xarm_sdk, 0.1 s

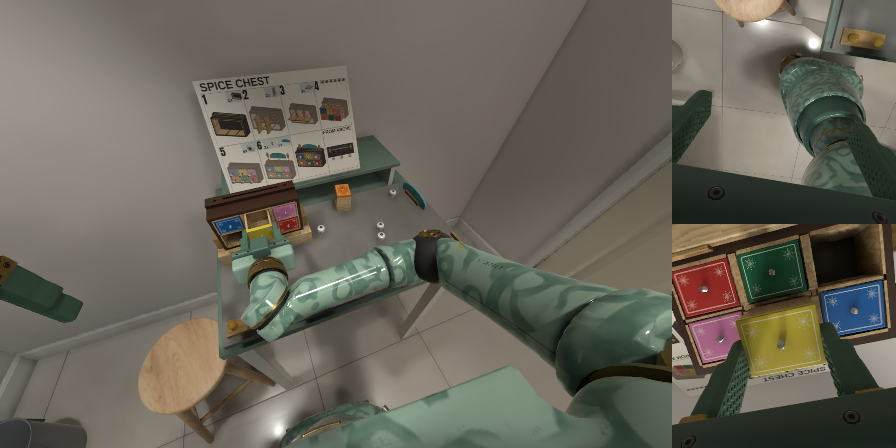R 512 55 953, 98 8 -20, -9 100 0, 55. L 307 275 1126, 0 0 -100, 0 -100 0, 110. Base. Head -16 48. Camera 151 -21 1346, 64 -18 -74, -27 -96 0
right.set_servo_cartesian([512.1, 55.0, 953.4, -179.7, 78.3, -174.8])
right.set_gripper_position(425)
left.set_servo_cartesian([306.6, 274.6, 1125.5, 179.9, 0.0, 0.2])
left.set_gripper_position(850)
base.move(0.0, 0.0, 0.0)
head.move(-15.7, 48.1)

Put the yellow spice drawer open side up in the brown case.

right.set_servo_cartesian([538.1, 57.4, 952.9, -179.8, 78.2, -174.8])
right.set_gripper_position(348)
left.set_servo_cartesian([307.0, 274.7, 1125.3, 179.9, 0.0, 0.2])
base.move(0.0, 0.1, 0.0)
head.move(-15.5, 48.2)
